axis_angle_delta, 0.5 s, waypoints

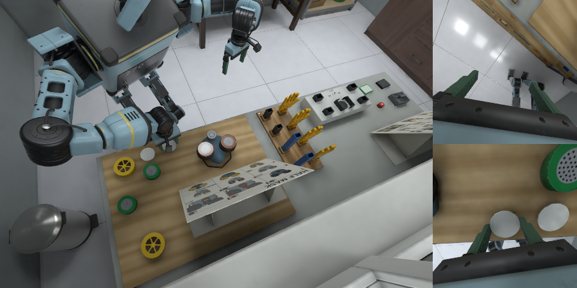R 414 -146 34, 0 0 -100, -27 -96 0, 61. L 381 296 192, -1 -1 -100, -1 -100 1, 110. Base. Camera 780 -317 839, -24 36 -90, 72 69 8

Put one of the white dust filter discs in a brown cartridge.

right position: 3.6 3.5 7.9; rotation: -0.98 0.13 0.13 0.1; gripper: 5.1
left position: 0.0 0.0 0.0
base: 0.0 0.0 0.0
